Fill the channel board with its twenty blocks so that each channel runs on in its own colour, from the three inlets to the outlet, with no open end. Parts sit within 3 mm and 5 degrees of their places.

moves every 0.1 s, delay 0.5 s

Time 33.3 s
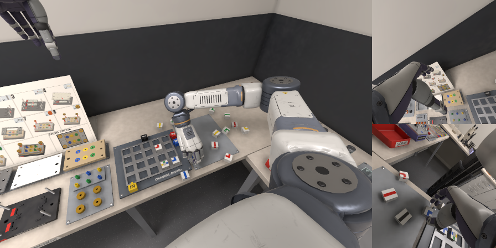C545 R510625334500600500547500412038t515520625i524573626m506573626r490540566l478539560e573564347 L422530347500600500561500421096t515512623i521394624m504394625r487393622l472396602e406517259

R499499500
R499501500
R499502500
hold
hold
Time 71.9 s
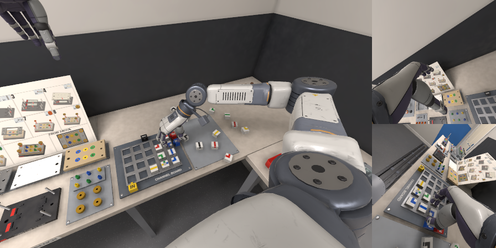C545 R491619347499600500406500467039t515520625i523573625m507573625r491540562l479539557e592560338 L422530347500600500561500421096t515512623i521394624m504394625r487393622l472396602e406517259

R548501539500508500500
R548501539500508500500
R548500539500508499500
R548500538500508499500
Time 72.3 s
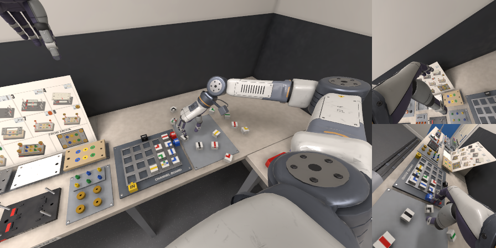C545 R510619362500600500403500477038t515521625i523573625m507573625r490540564l479538559e602555331 L422530347500600500561500421096t515512623i521394624m504394625r487393622l472396602e406517259

R548501538500508499500
R546504537501508500500
R542510534501507500500
R535514528500507500500
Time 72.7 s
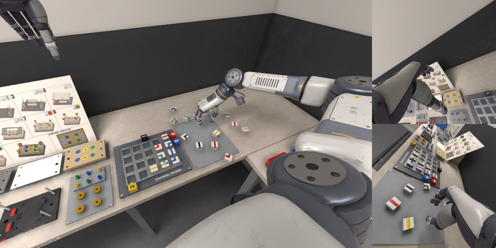C545 R528619377499600500401499487038t515521625i523573625m507573625r490540566l479539560e606553327 L422530347500600500561500421096t515512623i521394624m504394625r487393622l472396602e405517259

R526515522500506499500
R516512513500504499500e495501507
R508507506
hold
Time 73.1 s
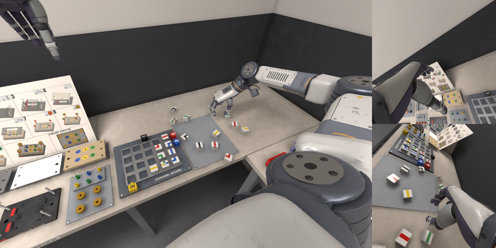C545 R546619392500600500400500497038t515521625i523573625m507573625r490540566l479539560e607553326 L422530347500600500561500421096t515512623i521394624m504394625r487393622l472396602e406517259

hold
hold
R499510500t500502500i500499500
R499518500t500506499i500497500m500498500r500500499l500501499
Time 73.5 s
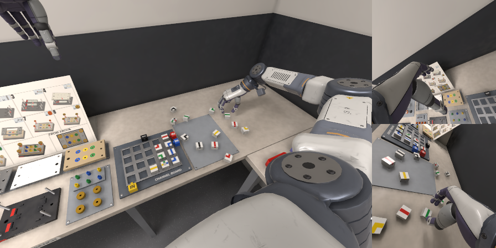C545 R557625400500600499400500505038t515521625i523573625m507573625r490540566l479539560e604555328 L422530347500600500561500421096t515512623i521394624m504394625r487393622l472396602e405517259

R499520500t500505500i500495500m500495500r500499500l500501500
R500514500t500505500i500495500r500500501
R500507500t500503500i500495500m500495500r500500501
R500503499t500504500i500495500m500495500
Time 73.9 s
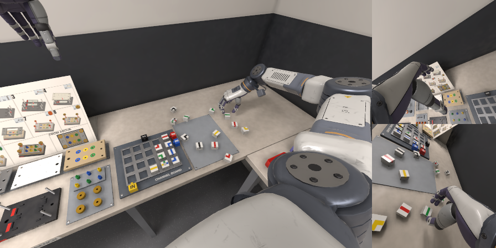C545 R558625401500600500400500506038t515521625i523573625m507573625r490540566l479539560e604555329 L422530347500600500561500421096t515512623i521394624m504394625r487393622l472396602e405517259

Rt500499500i500499500m500495500
Rt500503499i500499499m500499499r500500499
Rt501509498i500497499m499499499r500500497l501500498
hold
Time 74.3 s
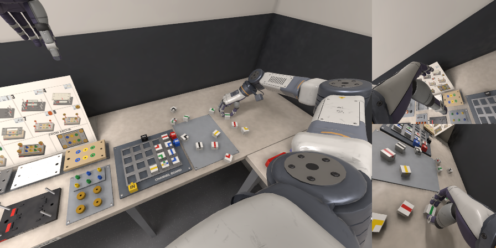C545 R557632401500600500400500506028t515526624i523569625m507569625r490540566l478539559e603556330 L422530347500600500561500421096t515512623i521394624m504394625r487393622l472396602e405517259

Rm500498499r500500497l501500497
R500492500t500507499i499496499m500497499r500500497
R500479501r500500497l500500498
R494468497500499500500r500500497l500500498
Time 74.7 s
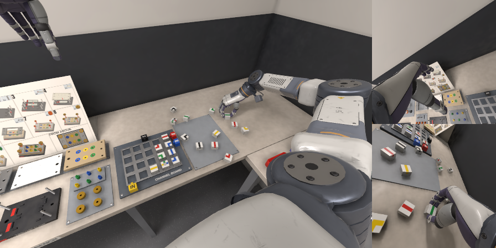C545 R557632401500600500400500506026t515525625i524566625m507566626r490540566l478540560e603556330 L422530347500600500561500421096t515512623i521394624m504394625r487393622l472396602e405517259

R485467489500497500500
R473474479500495500500r500501498l500501498
R462484470500494500500
R454493465500493500500
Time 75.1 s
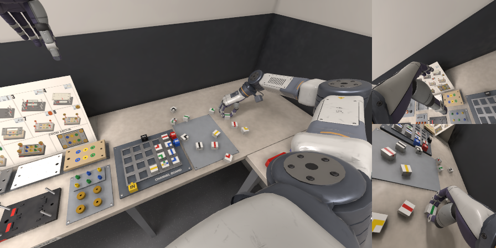C545 R557632401500600500400500506025t515528624i524567625m506567625r490540563l479540557e603556330 L422530347500600500561500421096t515512623i521394624m504394625r487393622l472396602e405517259

R451498463500493500500r500501498l500501498
R451500463500493501500
R452500463500493501500
R452500463499493501500
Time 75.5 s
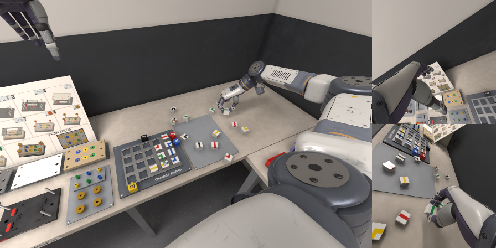C545 R552620397500600500400500502025t515527625i523567625m506567625r490540560l479540554e606553327 L422530347500600500561500421096t515512623i521394624m504394625r487393622l472396602e405517259

R451500463499493500500
R451500464500493500500
R451500463500493500500
R451500463500493501500e482507516
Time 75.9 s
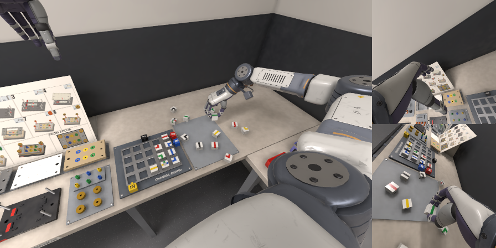C545 R535619383501600500400501493025t515527625i523567625m506567625r490541558l478541552e607552326 L422530347500600500561500421096t515512623i521394624m504394625r487393622l472396602e406517259

R451500463500493501500
R452499463500493500500
R452500463500493500500
R451500462500493500500
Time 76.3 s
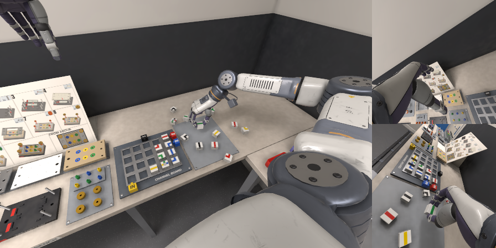C545 R516619369501600500401501484025t515527625i523567625m506567625r490541557l478542552e604554329 L422530347500600500561500421096t515512623i521394624m504394625r487393622l472396602e405517259

R452501463500493500500
R454503464499493500500e461512519
R457507467500493501500e460509517
R464510473500494501500e465509513
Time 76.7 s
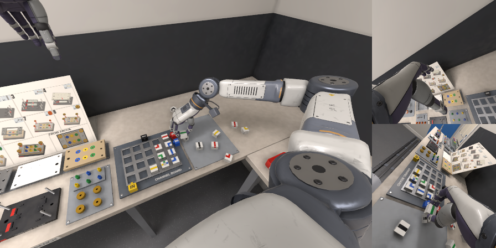C545 R498618355500600500403500475025t515527625i523567625m506567625r490541557l478542552e596557336 L422530347500600500561500421096t515512623i521394624m504394625r487393622l472396602e406517259

R473512480500495500500
R484509488500497500500
R493505494
R499501498500499501500
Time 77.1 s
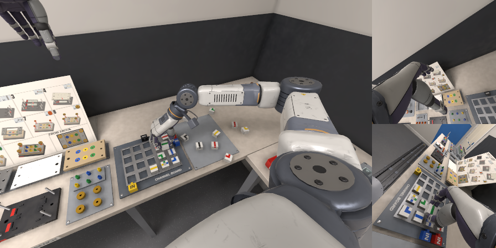C545 R479619340501600500406501466025t515527625i523567625m506567625r490541557l478542552e582563343 L422530347500600500561500421096t515512623i521394624m504394625r487393622l472396602e406517259

hold
hold
R500508501500501500500
R501515501
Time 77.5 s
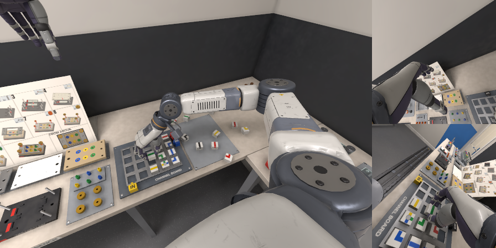C545 R468623332501600500409501460025t515527625i523567625m506567625r490541557l478542552e570566347 L422530347500600500561500421096t515512623i521394624m504394625r487393622l472396602e406517259

R501517500
R501513500
R500508500
R500505500t501505498i500497499m500498499r500501500
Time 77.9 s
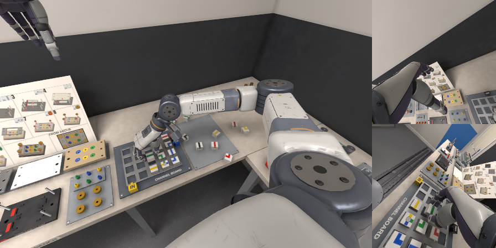C545 R468623331500600500409500459025t515527625i523567625m506567625r490541557l478542552e570566347 L422530347500600500561500421096t515512623i521394624m504394625r487393622l472396602e405517259

R500502500t500502500i500499500m500499500
R500500500t500499500i500501500m500501500r500499500
R500499500t500497500i500503500m500503500r500499500
Rt500497500i500503500m500503500
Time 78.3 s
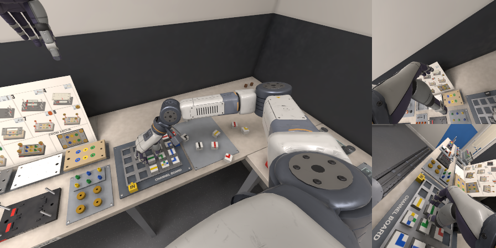C545 R468629331500600500409500460024t515527625i523567625m506567625r490541557l478542552e570569347 L422530347500600500561500421096t515512623i521394624m504394625r487393622l472396602e405517259

hold
Rt500497500i499500500m500499500
Ri500499500m500499500
R500494500t500496501
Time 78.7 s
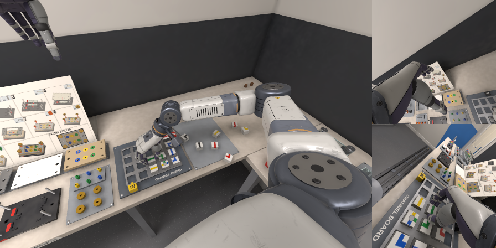C545 R468630331500600500409500460026t515527625i524567625m506568625r490542557l478542552e570569347 L422530347500600500561500421096t515512623i521394624m504394625r487393622l472396602e405517259

R501483500t500496501
R507475502500496500500t500493500i500504500m500504500r500500502l500499501
R519474506500489500500t500497500l500500503
R535481510500482500500r500499506l501498505
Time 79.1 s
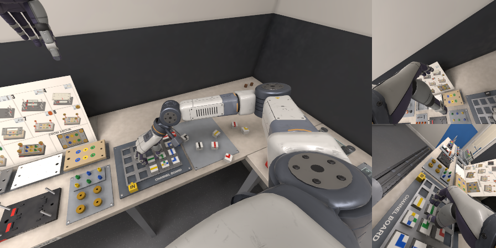C545 R468630331500600500409500460029t515526624i523570625m506570625r490541557l478542552e570569347 L422530347500600500561500421096t515512623i521394624m504394625r487393622l472396602e405517259

R549490515500477500500l500499503
R557497517500474500500r500500503
R561500518499473500500r500500502l500500502
R562501518499473499500r500500502e527489487
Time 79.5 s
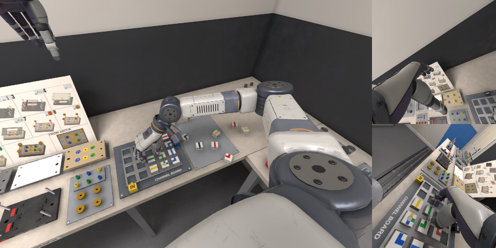C545 R469624331500600500409500458034t515521625i524570625m506570625r490541558l478541552e571567347 L422530347500600500561500421096t515512623i521394624m504394625r487393622l472396602e406517259

R562501518500473499500
R562501518500473499500r499500502l500500501
R563501518500473499500
R560505518500474499500r500500501l501500501
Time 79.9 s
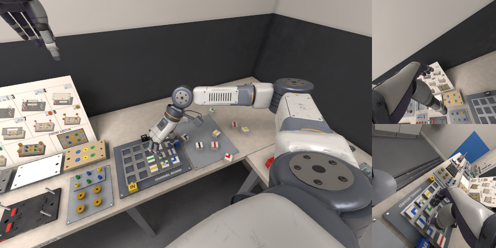C545 R485619336500600501424500435039t515520625i524573625m506573625r491540563l478540556e581563343 L422530347500600500561500421096t515512623i521394624m504394625r487393622l472396602e405517259

R556510516500474499500
R546515514500475499500
R534516510500479499500l500499501
R522513507500485498500
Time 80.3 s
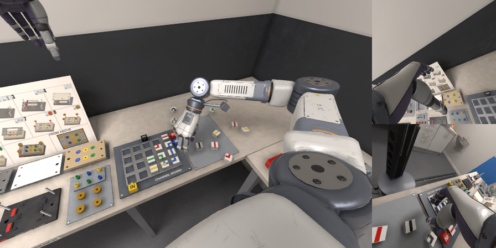C545 R509619343499600500452500413039t515520625i524573625m506573625r490540565l478540558e592560338 L422530347500600500561500421096t515512623i521394624m504394625r487393622l472396602e405517259

R511507503
R503503501
hold
R499500500500500500500
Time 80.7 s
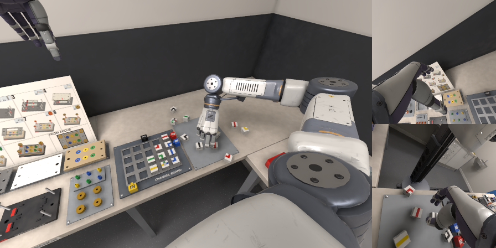C545 R529622350499600500483500401039t515520625i524573625m506573625r490540566l479540559e597558334 L422530347500600500561500421096t515512623i521394624m504394625r487393622l472396602e405517259

R500501500t500503499i500499500
R499507500t501507499i500497500m500498500r500500499l500501499
R499514499t500506500i500495500m500495500r499500500
R498516499t500504500i500495500
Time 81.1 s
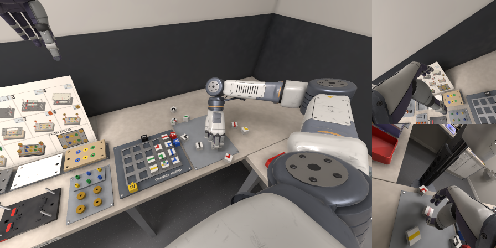C545 R535625351500600500497500400039t515520625i524573625m506573625r490540566l479539560e597558334 L422530347500600500561500421096t515512623i521394624m504394625r487393622l472396602e405517259

R499513500500499500500t500503500i500495500m500495500l500500501
Rt500504500i500495500m500495500
Rt500499500i500499500m500495500r501500500
Rt500502500i500499500m500499500
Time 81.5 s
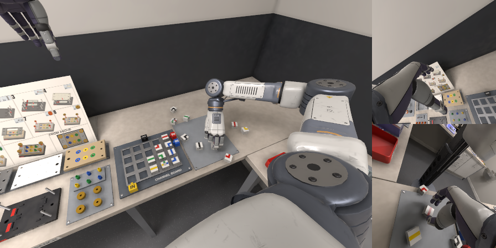C545 R535627351500600500497500400033t515524624i524571625m506572625r490540566l479539559e597559334 L422530347500600500561500421096t515512623i521394624m504394625r487393622l472396602e405517259

R500501500t501507498i500497499m500498499r500500498l501500498
Rt501509498i500496499r500500497
Rt501509498i499495499m500497499r500500497l501500497
Rr500500497
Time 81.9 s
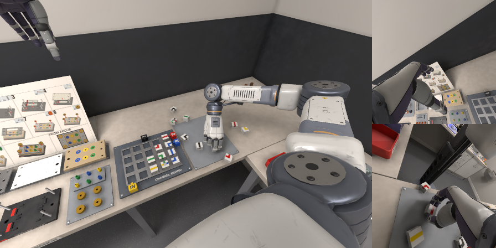C545 R535631351500600500497500400025t515526625i524566626m506567626r489540566l478539560e596560335 L422530347500600500561500421096t515512623i521394624m504394625r487393622l472396602e405517259

R501493500r500500497l500500498
R500479500r500500497l500500498
R494469499500504500500
R483467497500510500500r500501497l500501498
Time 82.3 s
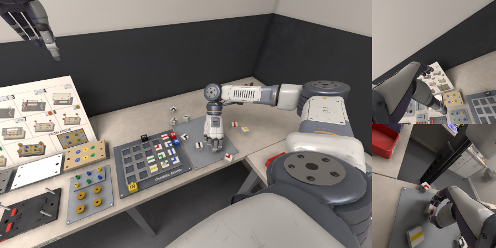C545 R534631351500600500497500400024t515527624i524566625m506566625r490540564l479539558e596560335 L422530347500600500561500421096t515512623i521394624m504394625r487393622l472396602e405517259

R469476496500517500500e493495506
R455488495500520500500
R447497494500522500500m500496499r499501499l500501498
R444500493500523500500
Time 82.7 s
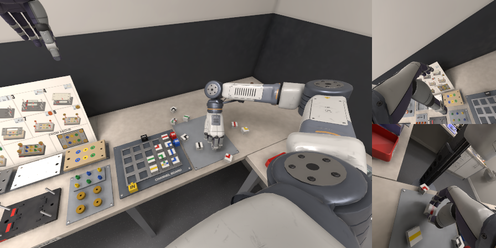C545 R534626351500600500497500400024t515527624i523566626m507566625r490540561l479540555e596560335 L422530347500600500561500421096t515512623i521394624m504394625r487393622l472396602e405517259

R444500492500523501500
R445500492500523501500
R445501492500523501500
R444500493500523500500e475506512
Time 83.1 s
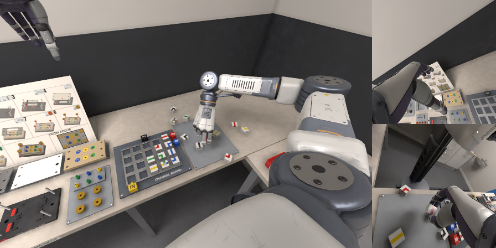C545 R522619350500600500476500403024t515527624i523566626m507566625r490541558l478541554e594558336 L422530347500600500561500421096t515512623i521394624m504394625r487393622l472396602e405517259

R444501493500523501500e473504512
R444501493501522501500
R446504493501523501500
R451508494500523500500
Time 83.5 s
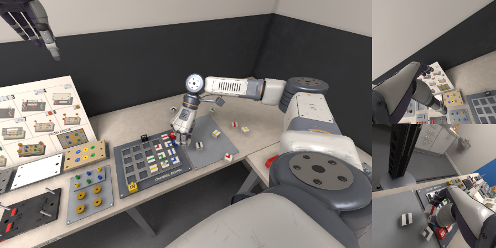C545 R500619346501600500448500415024t515527624i523566626m507566626r490541558l478541552e586561341 L422530347500600500561500421096t515512623i521394624m504394625r487393622l472396602e405517259

R459511495500521501500
R469511497501518501500
R481509498501512501500
R492505499
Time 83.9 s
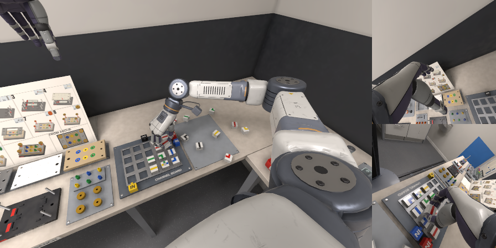C545 R479619343500600500425500434024t515527624i523566626m507566626r490541558l478541552e576564346 L422530347500600500561500421096t515512623i521394624m504394625r487393622l472396602e406517259

R498502499500502500500
hold
hold
R500508501500501500500
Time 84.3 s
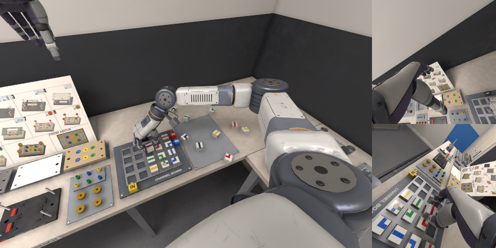C545 R465622342500600500410500456024t515527624i523566626m507566626r490541558l478541552e566566348 L422530347500600500561500421096t515512623i521394624m504394625r487393622l472396602e406517259

R500515501500502500500
R500518500
R500513500
R500508500t500508499i500496499r500501499
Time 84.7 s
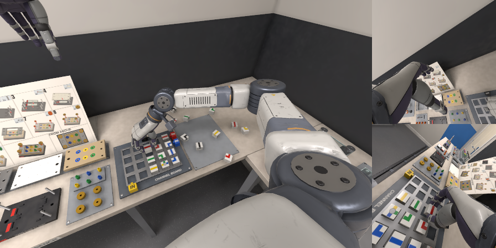C545 R463623341500600500409500459024t515527624i523566626m507566626r490541558l478541552e565567349 L422530347500600500561500421096t515512623i521394624m504394625r487393622l472396602e405517259

R500504500t500506499i500497499m499497499
Rt500502500i500499500m500499500r500501500
Rt500499500i500501500m500501500r500499501
R500499500t500497500i500503500m500503500
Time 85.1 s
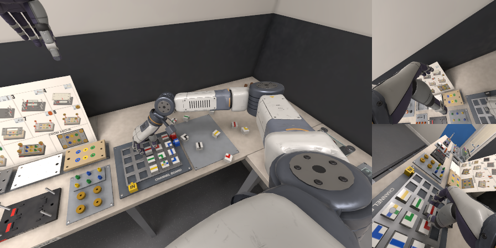C545 R463628341500600500408500461024t515527624i523566626m507566626r490541558l478541552e565569348 L422530347500600500561500421096t515512623i521394624m504394625r487393622l472396602e405517259

Ri500503500m500503500
Rt500497500
hold
hold
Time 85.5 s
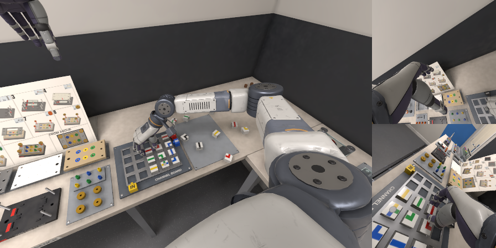C545 R463630341500600500408500461025t515526625i524566626m506566626r490542557l478541552e564570348 L422530347500600500561500421096t515512623i521394624m504394625r487393622l472396602e405517259

Rt500497500
R501497500e500495501
R501487500t501497500
R504477501500502500500t501493500i500505500m500504500r500500502l500500501
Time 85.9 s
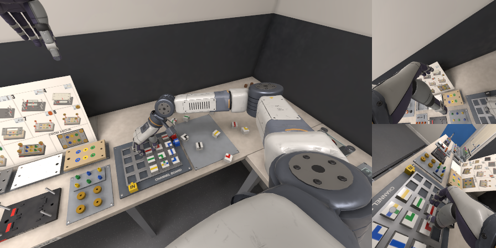C545 R463629341500600500408500461030t515525625i524569626m506570626r490541558l478541552e565570348 L422530347500600500561500421096t515512623i521394624m504394625r487393622l472396602e405517259

R514473505500509500500t500496500i500504500r500500503l501498503
R528478510500515500500t500499500r500500504l500499503
R544488516500520500500r500500504l501498503
R555495519500523500500l501498503
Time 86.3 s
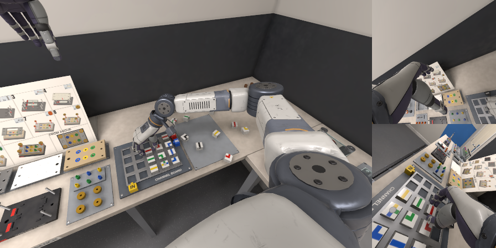C545 R463629341500600500408500460032t515523624i524569626m506570626r490541558l478541552e565569348 L422530347500600500561500421096t515512623i521394624m504394625r487393622l472396602e405517259

R560499520500524500500r500500502l501499503
R559500520500524500500r500500502
R559500520500524500500
R559501520500524500500l500500501
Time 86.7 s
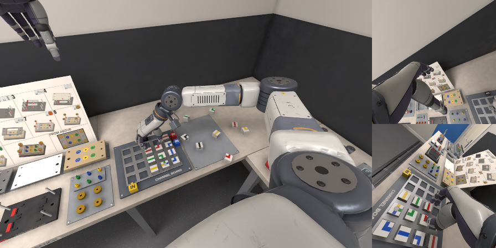C545 R470620344500600500404500473039t516519624i524573626m507573626r490541562l478540555e571564347 L422530347500600500561500421096t515512623i521394624m504394625r487393622l472396602e406517259

R559500521500524500500r500499501l500500501
R560501521500524500500
R560501521500524500500
R559503520500524499500e527483465
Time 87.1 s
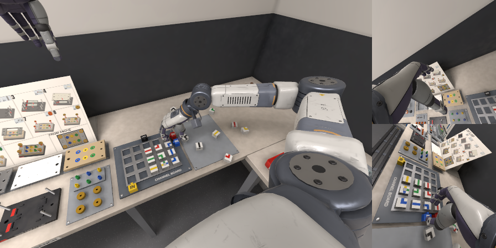C545 R492619352500600500400500504039t516520624i524573626m506574626r490541565l479539558e593559337 L422530347500600500561500421096t515512623i521394624m504394625r487393622l472396602e405517259

R554507519500524499500e521488469
R546512516500523500500
R536515513500520500500
R524514508500515500500
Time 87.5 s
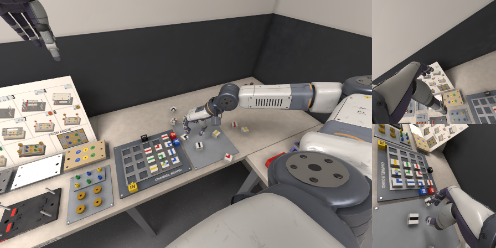C545 R515620360499600500407500536039t516520624i524573626m506574626r490540566l479539559e609551323 L422530347500600500561500421096t515512623i521394624m504394625r487393622l472396602e405517259

R512508504
hold
hold
R498508500500500499500t499503500i500498500m500498500
